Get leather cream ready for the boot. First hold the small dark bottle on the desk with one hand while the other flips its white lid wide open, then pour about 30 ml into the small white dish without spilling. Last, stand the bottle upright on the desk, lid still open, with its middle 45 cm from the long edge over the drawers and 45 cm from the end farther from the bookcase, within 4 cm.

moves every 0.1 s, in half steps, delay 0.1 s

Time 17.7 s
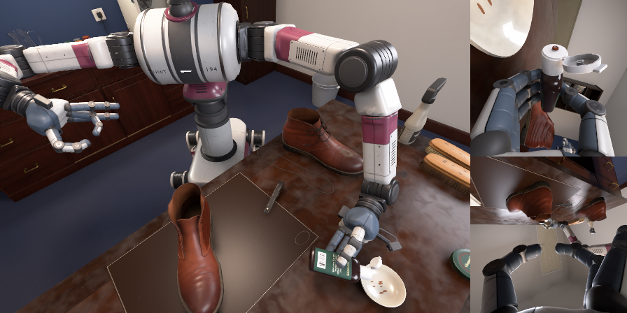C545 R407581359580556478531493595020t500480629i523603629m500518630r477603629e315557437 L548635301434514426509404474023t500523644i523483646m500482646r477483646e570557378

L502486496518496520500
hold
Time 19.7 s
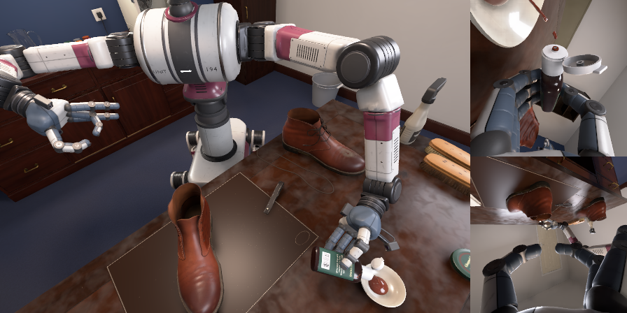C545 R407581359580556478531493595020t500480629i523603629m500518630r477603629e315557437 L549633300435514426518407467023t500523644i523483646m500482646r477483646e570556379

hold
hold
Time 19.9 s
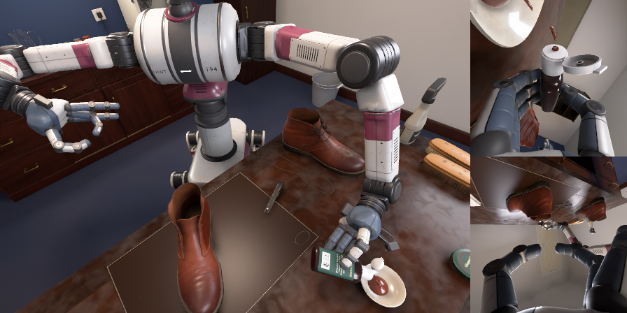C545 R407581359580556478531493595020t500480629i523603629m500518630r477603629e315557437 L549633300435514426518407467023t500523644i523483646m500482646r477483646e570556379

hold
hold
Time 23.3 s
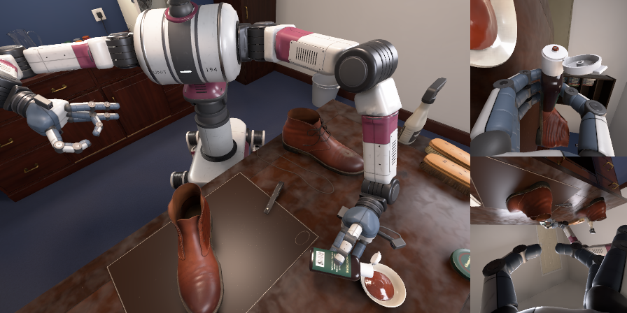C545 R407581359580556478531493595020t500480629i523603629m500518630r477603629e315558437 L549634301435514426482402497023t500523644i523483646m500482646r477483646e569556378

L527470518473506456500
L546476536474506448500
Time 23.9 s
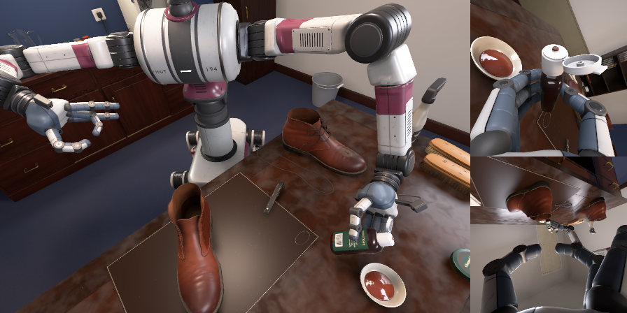C545 R407581360580556478531493595020t500480629i523603629m500518630r477603629e315557437 L566629315444530423432431523023t500523644i523483646m500482646r477482646e574541386

L575496564482502439500e512458529
L574498563481500440500e511466526
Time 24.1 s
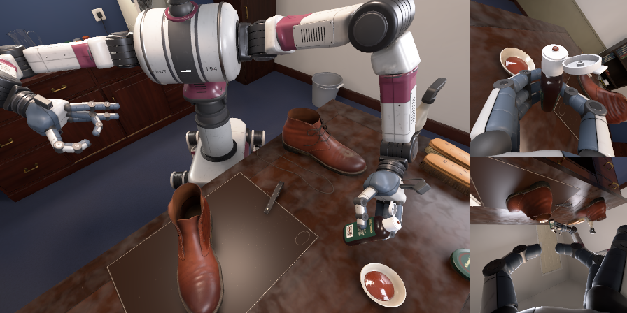C545 R407581359580556478531493595020t500480629i523603629m500518630r477603629e315557437 L574629321451536421418449527023t500523644i523483646m500482646r477483646e575536389

L570504561481500442500e511478522
L564514555483502447500
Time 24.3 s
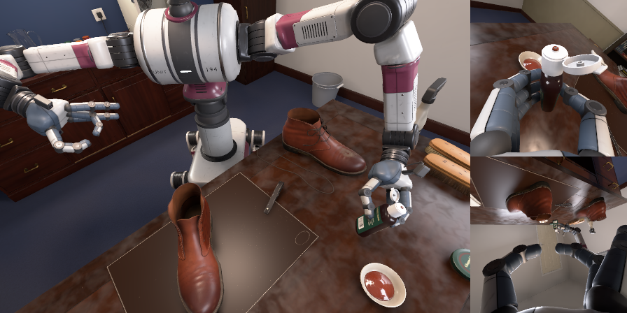C545 R407580359580556478531493595020t500480629i523603629m500518630r477603629e315557437 L582629328459540418410470530023t500523644i523483646m500482646r477483646e577533391

L556526549487502453500
L540532534489500465500
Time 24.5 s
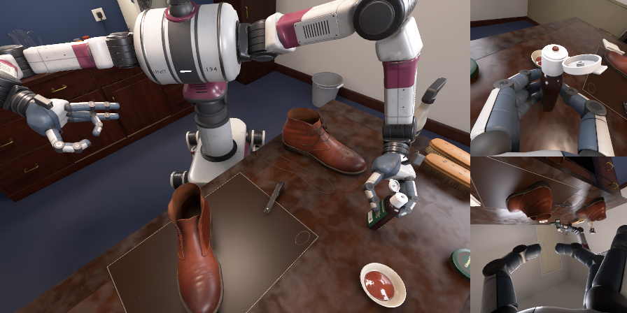C545 R407581359580556478531493595020t500480629i523603629m500518630r477603629e315558437 L588632333466542416406487532023t500523644i523483646m500482646r477483646e579534393

L526534521492500477500
L512526512
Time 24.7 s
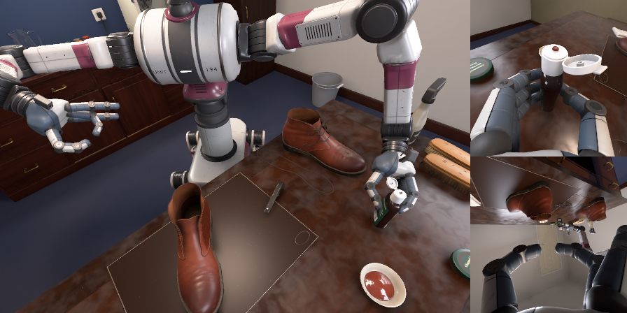C545 R407581360580556478531493595020t500480629i523603629m500518630r477603629e315558437 L591635336470542415405497532023t500523644i523483646m500482646r477483646e581537394

L503516503
L500508500
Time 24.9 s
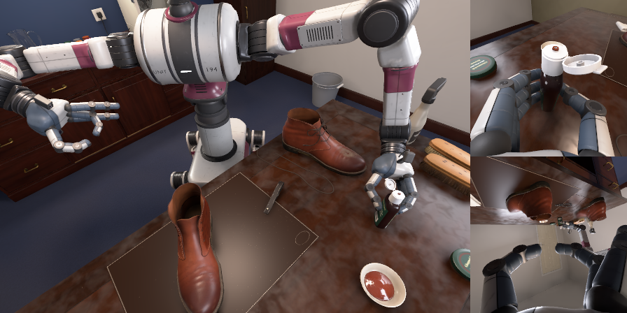C545 R407581359580556478531493595020t500480629i523603629m500518630r477603629e315558437 L592637336470542414405498532023t500523644i523483646m500482646r477483646e581538394

hold
hold
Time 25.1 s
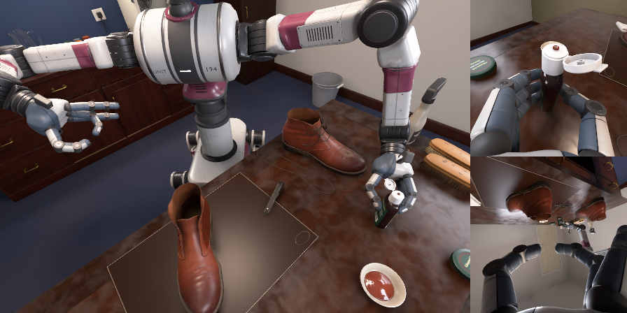C545 R407581360580556478531493595020t500480629i523603629m500518630r477603629e315557437 L592637336470542414405498532023t500523644i523483646m500482646r477483646e582539394

Lt500473488i500517493m500516494r500515494
Lt500490497i500506498m500506498r500505498
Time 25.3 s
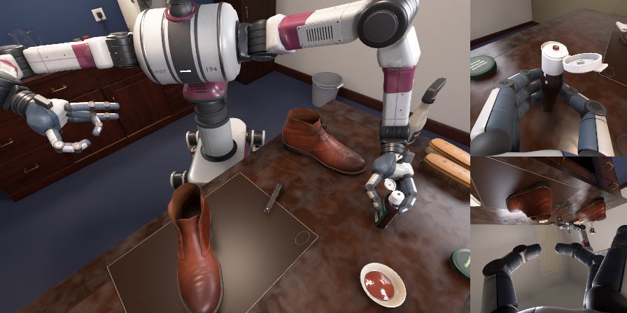C545 R407581360580556478531493595020t500480629i523603629m500518630r477603629e315557437 L592637336470542414405498532023t500523644i523483646m500482646r477482646e582539394

Lt500501500i500499500m500499500r500499500
L500506500t500502500i500498500m500498500r500498500
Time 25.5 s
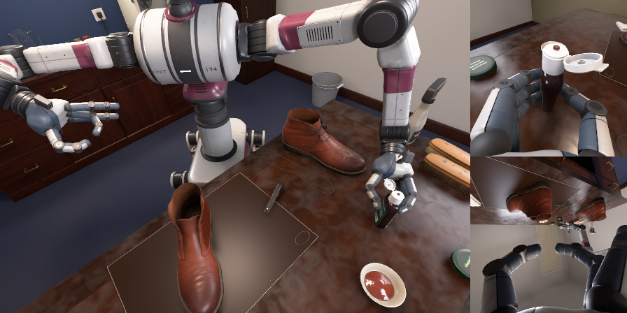C545 R407581360580556478531493595020t500480629i523603629m500518630r477603629e315558437 L592637336470542414405498532025t500524644i523482646m500481647r477482646e582539394

Lt500502500i500497500m500497500r500497500
Lt500503500i500496500m500496500r500496500
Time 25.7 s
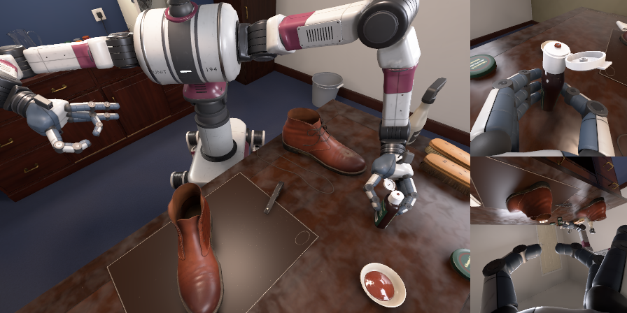C545 R407581359580556478531493595020t500480629i523603629m500518630r477603629e315558437 L592637336470542414405498532028t500526644i523481646m500480647r477481647e582539394

Lt500510500i500488500m500489500r500488500
hold
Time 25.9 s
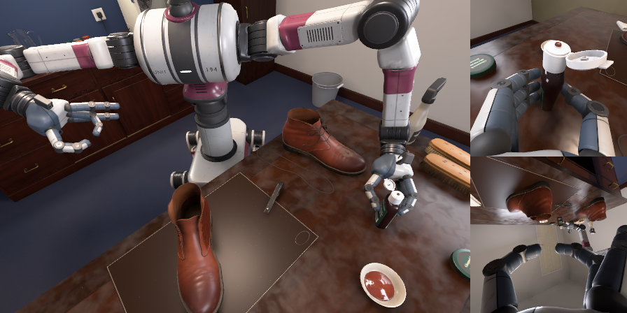C545 R407581360580556478531493595020t500480629i523603629m500518630r477603629e315558437 L592638336470542415405498532032t500527644i523478647m500478647r477478647e582539394

Lt500504501
Lr500497500
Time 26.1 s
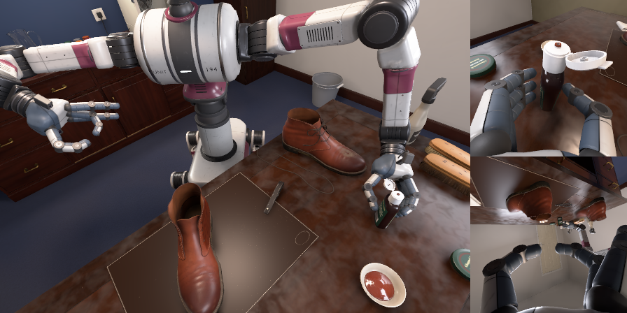C545 R407580360580556478531493595020t500480629i523603629m500518630r477603629e315557437 L592638336470542415405498532046t500534644i523470647m500470647r477469647e582539394

Lt500503500i500495500m500495500r500495500
L502498510t500509500i500490500m500490500r500490500
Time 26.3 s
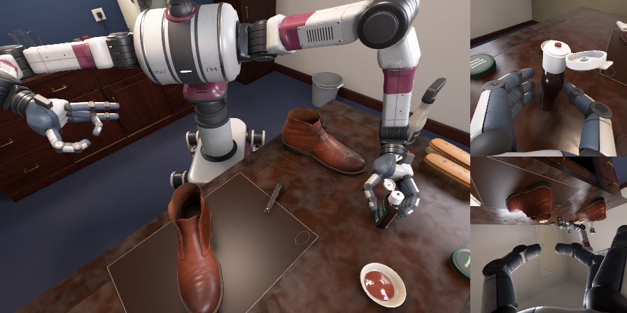C545 R407580360580556478531493595020t500480629i523603629m500518630r477603629e315557437 L592637336470542415405498532048t500534645i523468647m500468647r477468647e582539394

L507496520
L510494532
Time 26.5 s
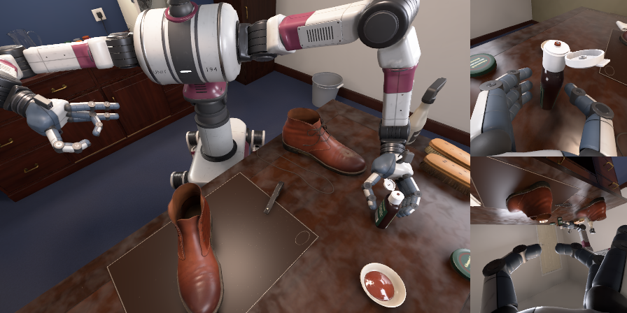C545 R407581359580556478531493595020t500480629i523603629m500518630r477603629e315557437 L592637337470542415405498532057t500538645i523463647m500463647r477463647e582539394

L514490540m500497500e504490510
L517480548e501484509
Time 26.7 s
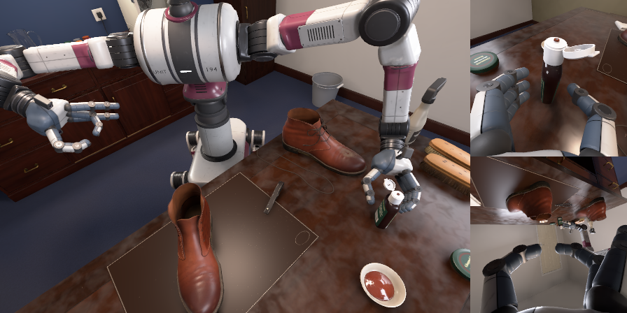C545 R407580360580556478531493595020t500480629i523603629m500518630r477603629e315557437 L594636342470542415405498532064t500541645i523460647m500460647r477459647e583537396

L518468551
L518454555
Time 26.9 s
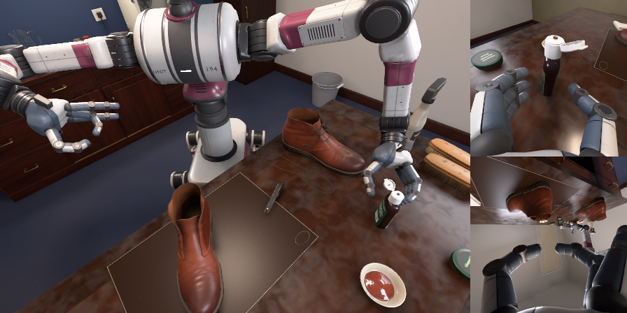C545 R407580359580556478531493595020t500480629i523603629m500518630r477603629e315557437 L595634346470542415405498532065t500542645i523459647m500459647r477459647e583536396

L518448557
L515454547
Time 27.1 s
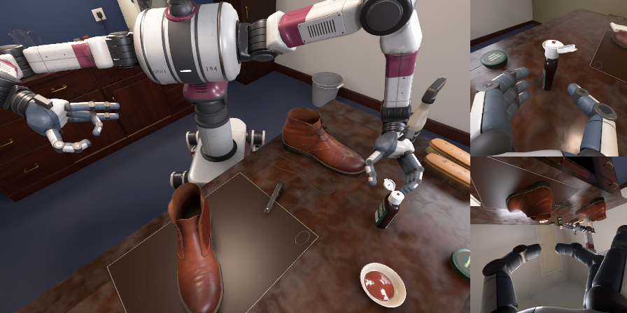C545 R407581359580556478531493595020t500480629i523603629m500518630r477603629e315557437 L597629352470542415405498532065t500542645i523459647m500459647r477459647e582533398

L512466533
L508482516
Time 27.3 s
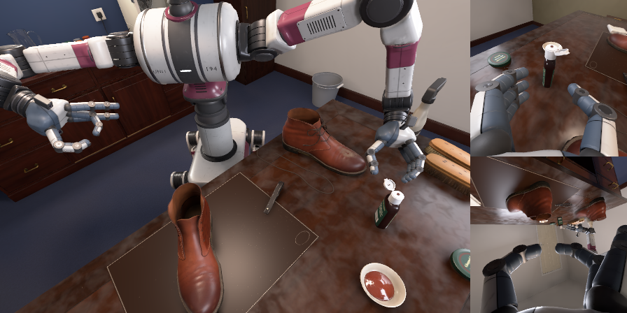C545 R407581360580556478531493595020t500480629i523603629m500518630r477603629e315557437 L599624357470543415405498532065t500542645i523459647m500459647r477459647e581529400

L502494505
hold
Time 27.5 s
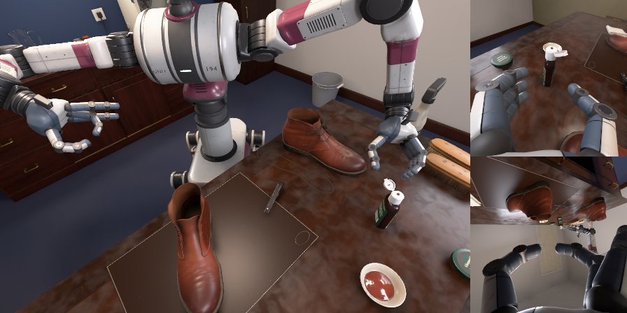C545 R407581359580556478531493595020t500480629i523603629m500518630r477603629e315557437 L600622358470542415405498532065t500542645i523459647m500459647r477459647e581527400

hold
hold
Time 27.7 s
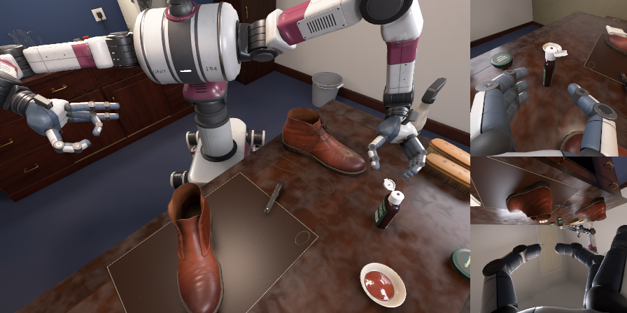C545 R407581360580556478531493595020t500480629i523603629m500518630r477603629e315557437 L599622358470542415405498532065t500542645i523459647m500459647r477459647e581527400

hold
hold
